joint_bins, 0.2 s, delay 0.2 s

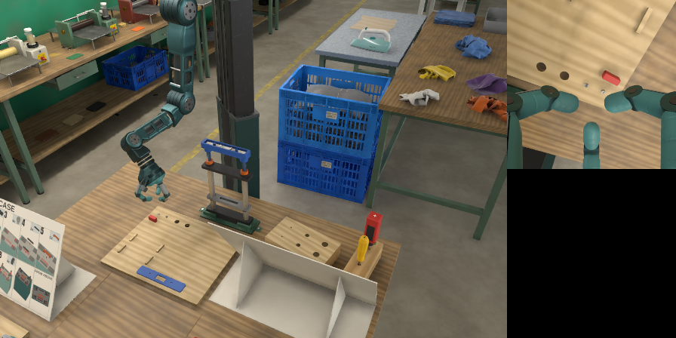R joints -30 2 84 41 -88 86, 300 215 141, -2 1 -100, 53 -85 -2, 31, tips 0 -24 136, 21 12 136, -21 12 137. Torso joints 833. Base. Camera 423 1502 1166, -31 -75 -59, -92 39 -2

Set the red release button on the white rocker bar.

131 135 104 128 138 113 55 128 128 128 128 128 128 128 128 128 128 128 128 128
